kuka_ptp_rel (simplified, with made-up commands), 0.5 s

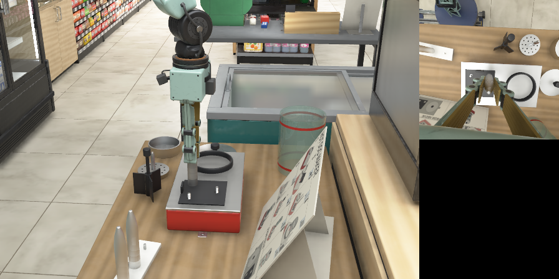R joints 59 38 110 0 33 37, 404 -614 173, 0 1 -100, 99 -10 0, 26. Torso joints 151. Camera -834 -766 774, 91 8 -41, 8 -100 -1

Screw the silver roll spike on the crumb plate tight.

PTP_REL {A1 0.06, A2 -0.07, A3 0.20, A4 0.40, A5 -0.26, A6 43.84}
GRIP(0.0)
